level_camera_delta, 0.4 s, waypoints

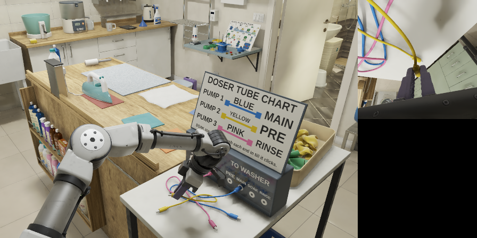R -3 652 755, -50 86 5, -12 -1 -99, 13. Camera 736, 0 45 89, 100 0 0

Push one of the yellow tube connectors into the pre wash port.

R533491519500570499487
